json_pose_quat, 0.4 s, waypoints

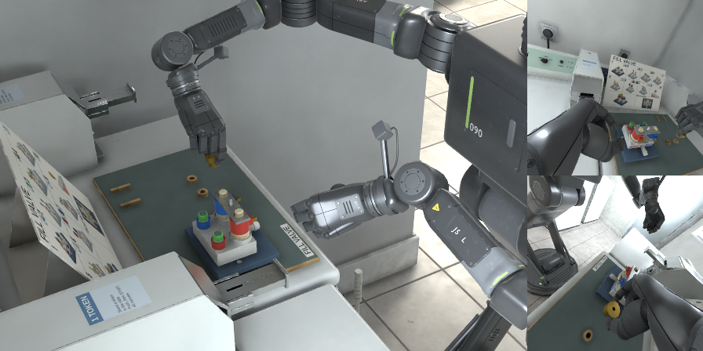R 464 -368 132, -1 0 -100, -10 100 0, 13, tips 15 27 124, 16 67 125, 7 44 64, -10 41 57, -22 41 51. L 430 -43 214, 7 -81 -58, -100 -8 0, 6, tips 15 -31 124, 15 -63 126, 6 -43 74, -10 -40 66, -21 -39 59. Base. Camera 1008 991 1141, -35 -73 -59, -89 46 -3
{"right": {"position": [0.464, -0.368, 0.132], "rotation": [0.003, 0.049, -0.999, 0.002], "gripper": 0.013, "thumb": [0.015, 0.027, 0.124], "index": [0.016, 0.067, 0.125], "middle": [0.007, 0.044, 0.064], "ring": [-0.010, 0.041, 0.057], "little": [-0.022, 0.041, 0.051]}, "left": {"position": [0.430, -0.043, 0.214], "rotation": [0.311, 0.652, -0.603, 0.339], "gripper": 0.006, "thumb": [0.015, -0.031, 0.124], "index": [0.015, -0.063, 0.126], "middle": [0.006, -0.043, 0.074], "ring": [-0.010, -0.040, 0.066], "little": [-0.021, -0.039, 0.059]}, "base": [0.000, 0.000, 0.000]}

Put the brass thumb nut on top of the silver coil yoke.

{"right": {"position": [0.481, -0.278, 0.174], "rotation": [0.003, 0.144, -0.990, 0.000], "gripper": 0.000, "thumb": [0.017, 0.043, 0.120], "index": [0.018, 0.052, 0.121], "middle": [0.007, 0.045, 0.063], "ring": [-0.010, 0.042, 0.057], "little": [-0.022, 0.042, 0.050]}, "left": {"gripper": 0.007, "thumb": [0.016, -0.031, 0.124], "index": [0.015, -0.062, 0.125]}}
